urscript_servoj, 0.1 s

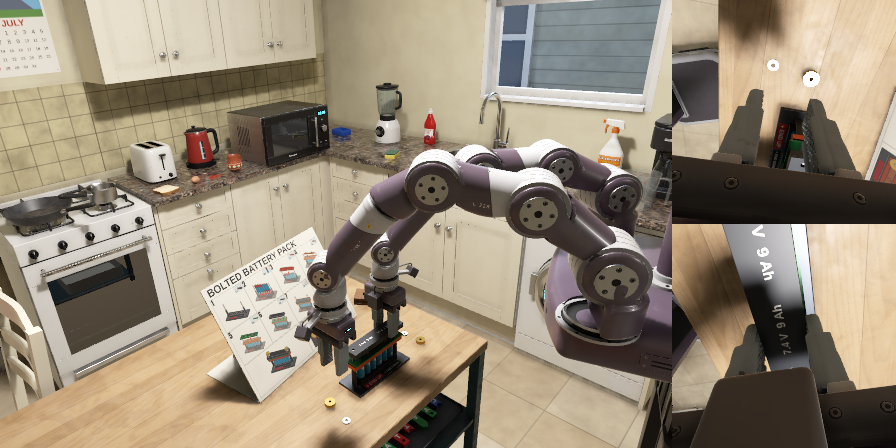R joints -30 63 14 61 0 43 -41, 503 69 112, -1 -1 -100, 95 -32 -1, 37. L joints 12 49 18 74 0 39 -121, 528 292 162, -1 0 -100, 95 -31 0, 36. Torso joints 878. Base. Camera 120 986 831, 44 -80 -40, -88 -46 -5
servoj([-0.5277, 1.1018, 0.2448, 1.0594, 0.0003, 0.7444, -0.7197]) # right
rq_move(154) # right
servoj([0.2156, 0.8587, 0.3058, 1.2947, -0.0005, 0.6853, -2.1034]) # left
rq_move(158) # left
set_torso([0.878])
set_base([0.000, 0.000, 0.0000])

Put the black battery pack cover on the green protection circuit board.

servoj([-0.5262, 1.1171, 0.2453, 1.0487, 0.0011, 0.7384, -0.7219]) # right
rq_move(175) # right
